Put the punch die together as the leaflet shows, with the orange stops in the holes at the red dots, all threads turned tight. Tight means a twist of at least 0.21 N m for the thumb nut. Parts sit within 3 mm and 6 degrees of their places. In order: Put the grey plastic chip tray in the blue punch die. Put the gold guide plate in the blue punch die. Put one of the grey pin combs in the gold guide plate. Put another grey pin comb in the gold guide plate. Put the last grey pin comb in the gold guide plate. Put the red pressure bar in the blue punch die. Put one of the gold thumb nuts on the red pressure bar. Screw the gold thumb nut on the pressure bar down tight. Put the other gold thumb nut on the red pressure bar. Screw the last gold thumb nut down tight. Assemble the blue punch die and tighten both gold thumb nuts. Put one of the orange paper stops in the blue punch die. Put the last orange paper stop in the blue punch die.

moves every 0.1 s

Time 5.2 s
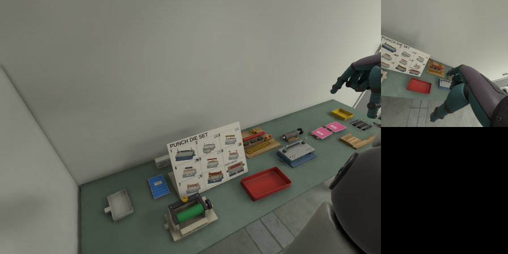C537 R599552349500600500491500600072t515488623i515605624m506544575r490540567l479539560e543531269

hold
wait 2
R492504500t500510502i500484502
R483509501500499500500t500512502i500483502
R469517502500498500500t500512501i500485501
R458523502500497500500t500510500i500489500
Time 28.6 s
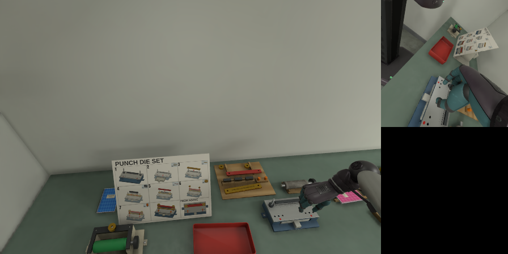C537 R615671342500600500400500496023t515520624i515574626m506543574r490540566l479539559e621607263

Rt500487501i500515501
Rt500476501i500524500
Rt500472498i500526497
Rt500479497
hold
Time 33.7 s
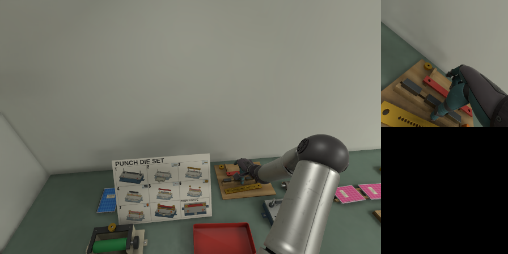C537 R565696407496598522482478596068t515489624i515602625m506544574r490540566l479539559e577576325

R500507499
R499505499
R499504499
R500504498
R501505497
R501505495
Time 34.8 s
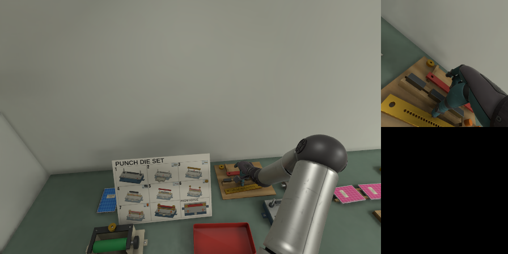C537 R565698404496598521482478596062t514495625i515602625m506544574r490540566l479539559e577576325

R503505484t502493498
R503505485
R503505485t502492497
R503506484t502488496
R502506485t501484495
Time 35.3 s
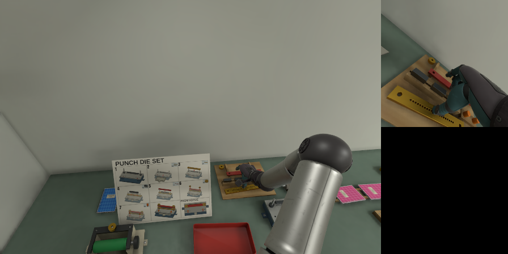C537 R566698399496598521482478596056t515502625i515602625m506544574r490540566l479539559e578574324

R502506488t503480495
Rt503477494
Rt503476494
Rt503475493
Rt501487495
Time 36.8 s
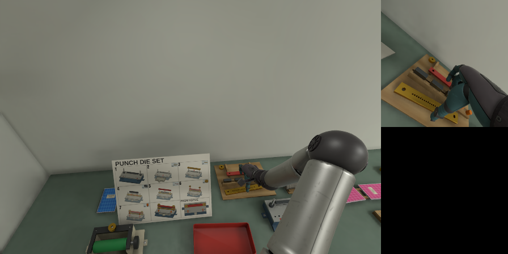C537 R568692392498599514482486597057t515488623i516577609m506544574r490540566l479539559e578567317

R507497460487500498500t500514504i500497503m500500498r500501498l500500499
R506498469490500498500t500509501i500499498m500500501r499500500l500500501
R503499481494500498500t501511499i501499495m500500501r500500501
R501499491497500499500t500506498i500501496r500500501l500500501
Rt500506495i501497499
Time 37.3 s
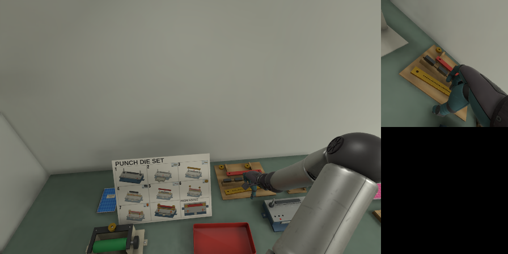C537 R570691380500600501482499598042t516503624i516576607m506544574r490540566l479539560e581562310

Rt500509490
Rt501513483
Rt501512486i500499500
Rt501509491
R500500499t499501503i500495499m500500499r500500499l500500499
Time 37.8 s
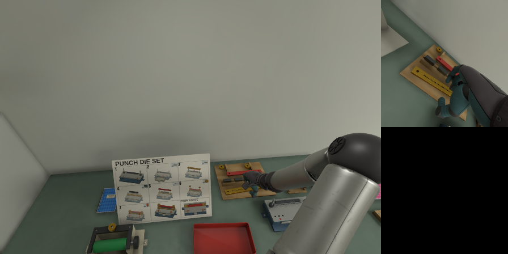C537 R570691379500600500482500598024t516519607i517572607m506544574r490540566l479539560e581562310

Rt499497500i499506500m499500500r499500500l501500500
R497499503501500501500t499491508i498516514r500500501
R495498508503500501500t500485513i498529519r500500501
R492497512505500501500t498475514i499526513
R492496514507500501500t499479508m501500500
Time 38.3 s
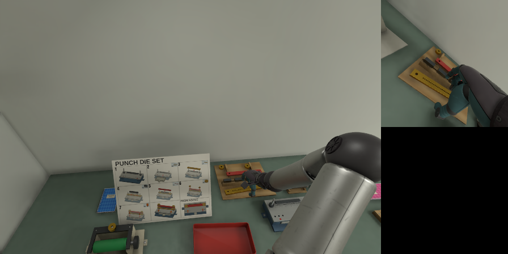C537 R568691382499600503482497598053t516503622i514600625m505544574r490540566l479539560e580563312

R491496515507500501500i501504499
R492496515507499501500t501495499
R492496515506499501500
R492496515506500501500t500499500
R491496515507500501500
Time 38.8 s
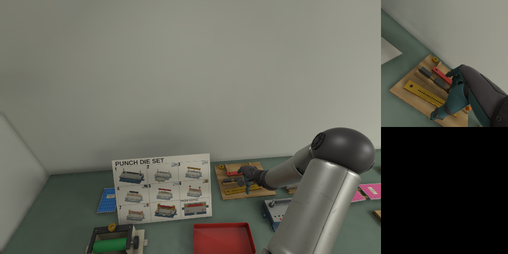C537 R565689389497599513481487597068t515489623i515602625m506544574r490540566l479539560e576563316

R491497515507500501500
R492497515507500501500
R492496515507500501500
R492496515507500502500
R491496514506500502500
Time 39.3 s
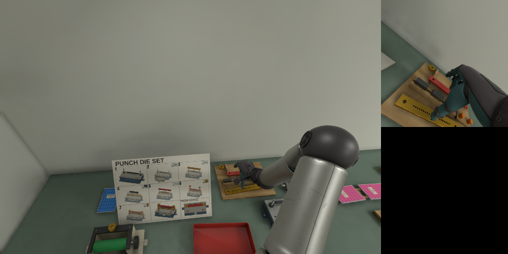C537 R561688397496597523482476595068t515490624i515602625m506544574r490540566l479539560e573565320

R492497514506500501500
R492496515507500501500
R492497514506500501500
R493497512505500501500
R495503507504500501500
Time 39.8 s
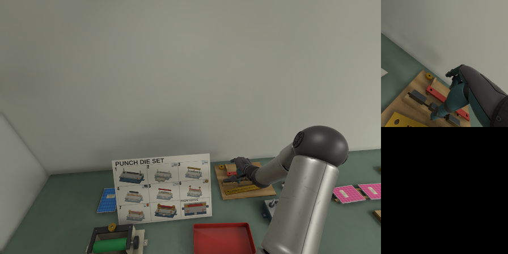C537 R558687404494595532482468593068t515490624i515602625m506544574r490540566l479539560e571568323

R498509503
R500515500501500500500
R500518500
R499518499
R499516499
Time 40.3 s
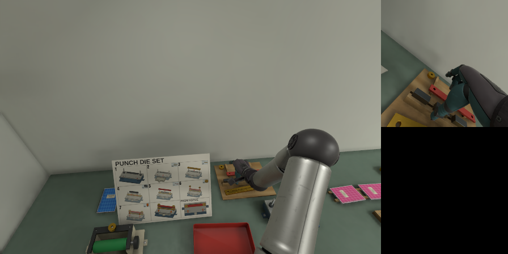C537 R557693405493594533482466592068t515490624i515602625m506544574r490540566l479539560e572573327

R500512499
R500510499
R500508499
R500506499
R500504499
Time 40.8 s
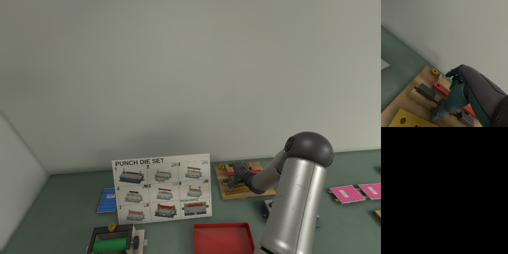C537 R557698405493594533482466592068t515490624i515602625m506544574r490540566l479539560e572577329

hold
hold
hold
R504499499
R509499499
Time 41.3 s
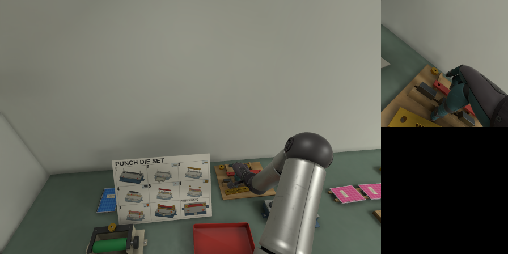C537 R558698405494594533482466592068t515490624i515602625m506544574r490540566l479539560e572578329

R512499499
R513499499
R511499498
R509499495
R507500492
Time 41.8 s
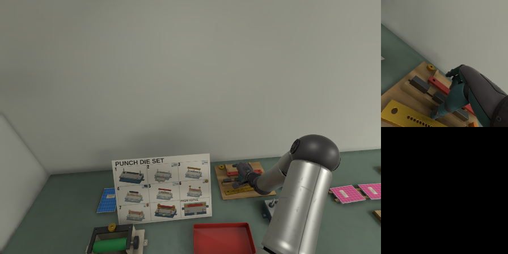C537 R563698404493594534482466592066t516492624i515602625m506544574r490540566l479539560e575578328

R506500489
R505500488t499496499
R504499488
R504499487t499493498
R504499487
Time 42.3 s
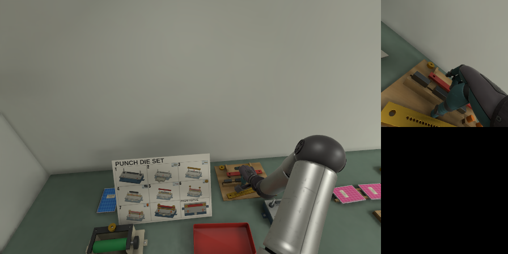C537 R565698400493594534482466592065t516493625i515602625m506544574r490540566l479539560e577577326

R504499488t499493497
R504500490
R502500493t498493497
Rt498492497
R500500497t498492498
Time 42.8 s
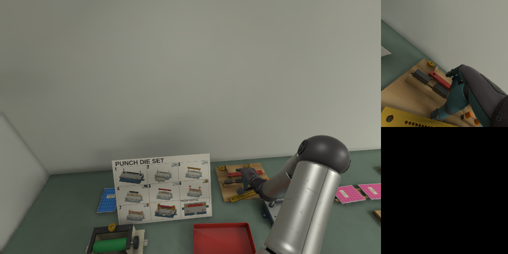C537 R566698397494594534482466592068t515490623i515602625m506544574r490540566l479539560e578576325

Rt498493498
Rt499495498
Rt500498499
R501500500t500499499
R504500501t500501501
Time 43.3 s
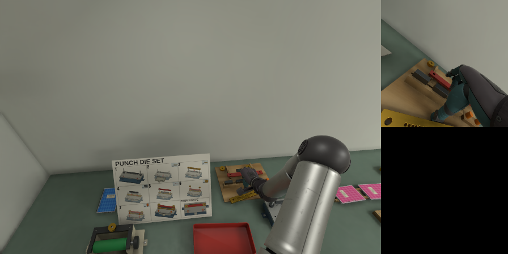C537 R566698397494594533482466592070t515488622i515602625m506544574r490540566l479539560e578576325

R507500502t500502501
R507499499t500504501
R506499496t501502501
R504499492
R503499492t500498500
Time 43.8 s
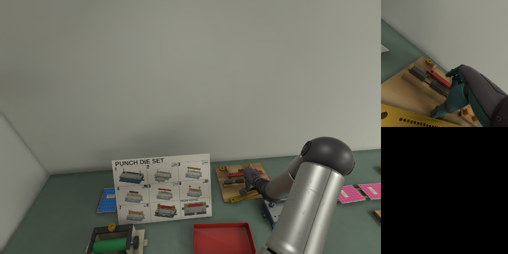C537 R569698396493594534482466592064t516493625i515602625m506544574r490540566l479539560e580577324

hold
R501498497t499495498
R499495501t499495498
R498490503t500507500i500492500
R498486504t500512499i500488500
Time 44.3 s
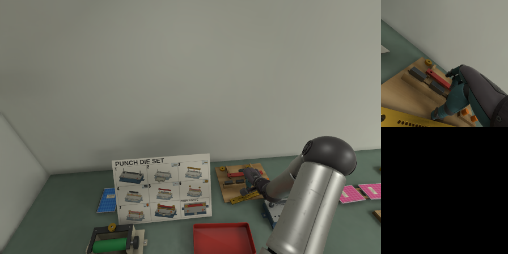C537 R569696396493594533482466592061t515494624i515597626m506544574r490540566l479539560e580576323

R498483502499499500500t500515496i500489499
R500483496496498499500t500513490i500489489
R502486486492496498500t500513484i500488483
R505492473486494497500t501511486i501489484
R508498464482493496500t500510491i501490491
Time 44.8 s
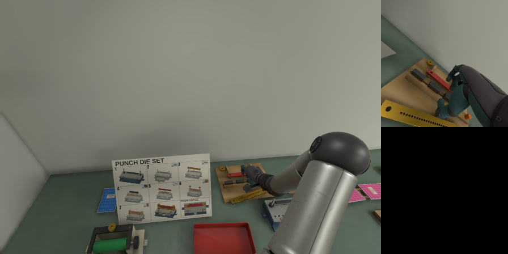C537 R569691390494597522476477595029t516516608i516577608m506544574r490540566l479539560e579568318

R509501462481493495500t500503497i501497498
R509502465483493495500t500502500
R506502474487495495500t501505499i501496499m500500499r500500499l500500499
R504501483491496497500t501502500i500499500m499500500l499500500
Rt500505499i500493498m500500499r500500498l500500499
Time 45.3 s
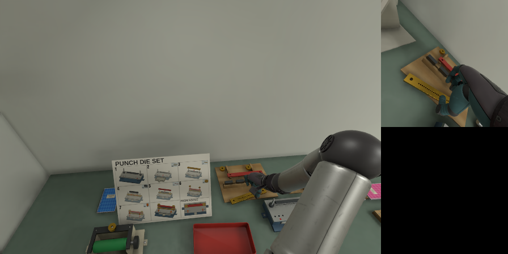C537 R573692378500600501468499595021t517522606i517572607m506544574r490540566l479539559e579563312

R500500496t500498500i500499500m500500501r500500501l500501500
Rt500503499i501495499m500500499r500500499l501501499
Rt500499500i499502501m500500501r500500501l500500501
hold
R500501499t500497501i499505501
R500507500
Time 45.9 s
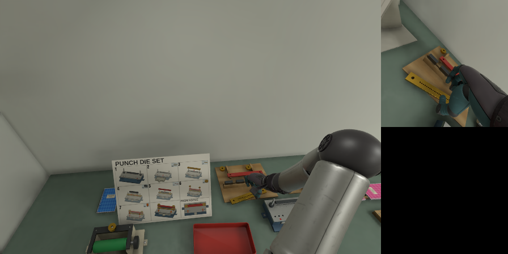C537 R573692377500600500467500595020t517522606i517572607m506544575r490540566l479539560e578562313

R501513501e511512503
R501517501
R501519500
R499519499
R499519499
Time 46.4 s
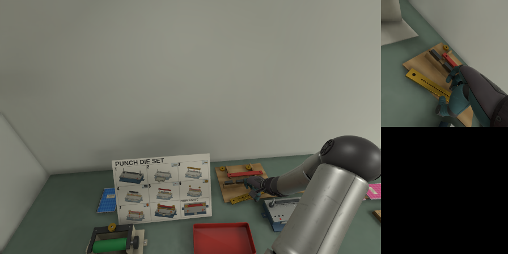C537 R573700378499600500467500595023t517521607i516574608m506544575r490540566l478539560e583569315

R500517499
R500514499
R500511499
R500508499
hold
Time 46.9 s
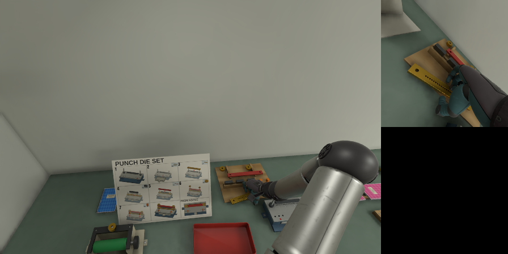C537 R573706377499600500467500595023t517521607i516574608m506544575r490540566l478539560e585574317

hold
R499500499
hold
hold
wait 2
R500500499
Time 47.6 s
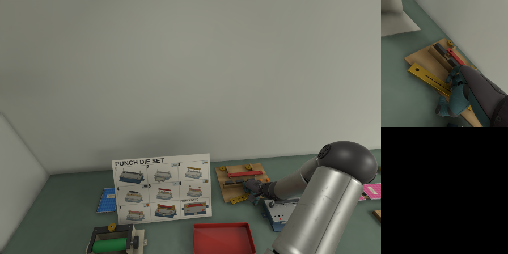C537 R573707378499600500467500595023t517521607i516574608m506544575r490540566l478539560e586574317

R500501499
hold
R500501499
Rt501505500i501495500
hold
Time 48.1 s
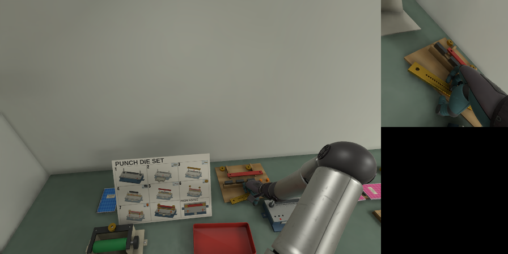C537 R573707378499600500467500595020t517523607i517571608m506544575r490540566l478539560e586575317

hold
Rt500502500i500495500
Ri500495500
Rt500501500i499500500
Rt500503500i500501500
Rt500504500
hold
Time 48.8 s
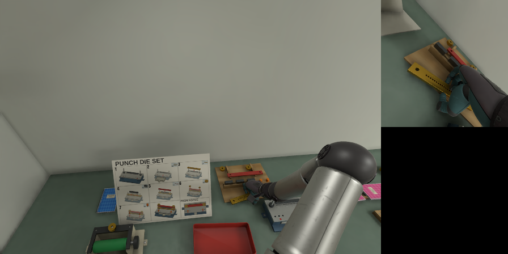C537 R573707378499600500467500595013t517528607i517568608m506544575r490540566l478539560e586575317

Rt500503500
R499500499t500500499i500497499m500500499l500500499
Rt500505497i501492497m500500497r500500497l501500498
R499501500t501509495i502489495l501500497
Rt501510495i502489495m500500497r500500497
R500501499t501511496m500500497r500500497l501500497
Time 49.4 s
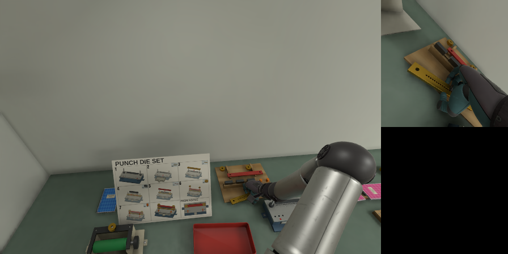C537 R573708378499600500467500595011t517529606i517566607m506544571r490540563l479539557e586575318

Ri502489496m500500497r500500497
Rm500500497r500500497l501500498
Rm500500497r500500497l500500498
hold
R499500499m500500497r500501497l500500498
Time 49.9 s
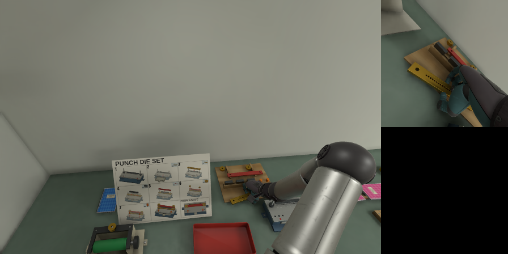C537 R573707378499600500467500595010t518530606i518566607m506544567r491540559l479539554e586575318

hold
Rm500500497l500501498
hold
Rm500501498r499501499
hold
Rr499501499l500501499
R500498499
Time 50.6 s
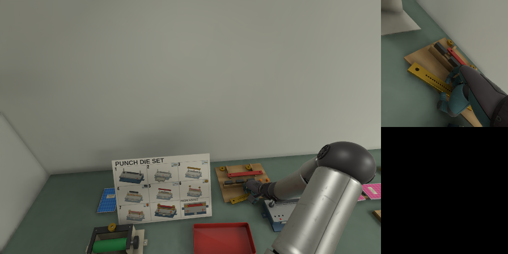C537 R573707378500600500467500595011t518529606i518566608m506545563r490542556l478541551e586575318

R500491499
R500480499r500502499l500501500
R499466499
R500452499
R501440498
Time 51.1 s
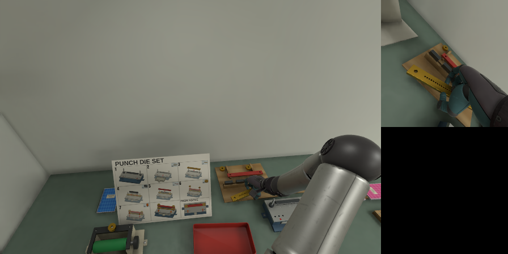C537 R573695377500600500467500595011t518529607i518566608m506545563r490543555l478542551e582567314

R507433496500502499500
R522436490500504500500
R540446484500507500500
R557464478499509500500e494482479
R567480475499511500500
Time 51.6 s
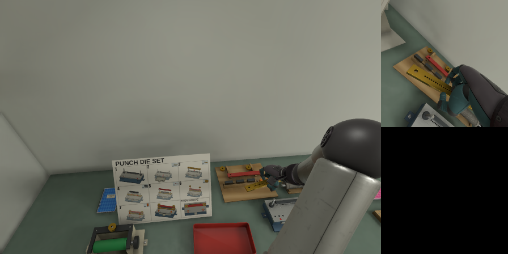C537 R588672372500600500476500597011t517529607i518566608m506545563r490543555l478542551e569550304

R571493474500512500500
R567501475500511500500
R555508478500509500500
R541513483500507500500
R523516490
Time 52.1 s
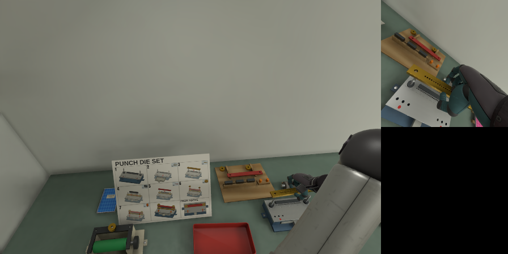C537 R613675363500600500490500600011t517529607i518566608m506545563r490543555l478542551e577553302

R509514496e514511500
R501508498
hold
hold
hold
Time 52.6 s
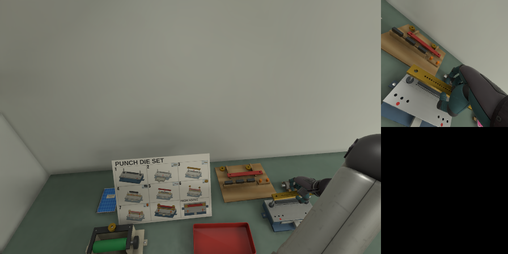C537 R615678362500600500491500600011t517529607i518566608m506545563r490543555l478542551e581556301

hold
R499499500500500503500
R498501501499500508500
R499503501499500509500
R499504501
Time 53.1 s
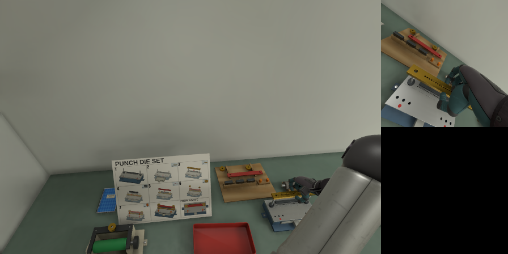C537 R614680363492600499491500600011t517529607i518566608m506545563r490543555l478542551e582558303

R499504500
R499503499
R499503499
R499504499
R499504499
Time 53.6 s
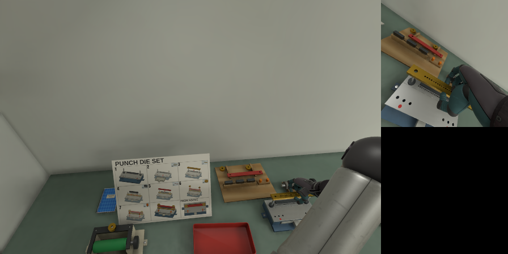C537 R614682363491600499491501600011t517529607i518566608m506545563r490543555l478542551e584560304

R499503499
R500503499
R499503499
R499503499
R499502499
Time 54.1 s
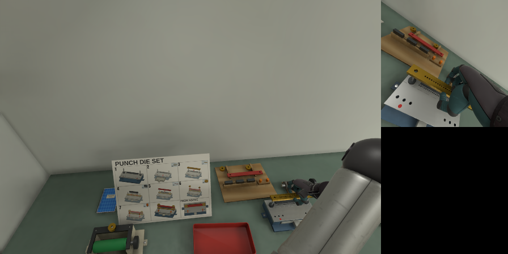C537 R614684363491600499491500600011t517529607i518566608m506545563r490543555l478542551e585561305

hold
R499500499
hold
R498500498500501500500
R499500497
R500500497500500500500
